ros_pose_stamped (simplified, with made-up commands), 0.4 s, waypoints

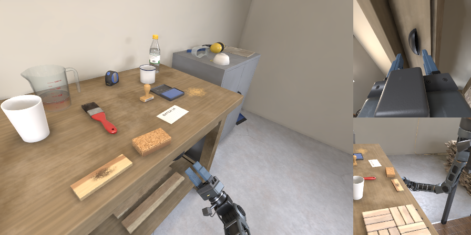R 655 -348 15, 91 1 42, 42 2 -91, 53. Camera 456 82 562, 48 -67 -56, -76 -64 10
pose: {position: {x: 0.6549, y: -0.3479, z: 0.0152}, orientation: {x: -0.379, y: 0.380, z: -0.589, w: 0.605}}
gripper: {position: 0.0530}

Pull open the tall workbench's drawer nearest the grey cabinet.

pose: {position: {x: 0.6976, y: -0.3485, z: 0.0345}, orientation: {x: -0.378, y: 0.382, z: -0.590, w: 0.602}}
gripper: {position: 0.0396}
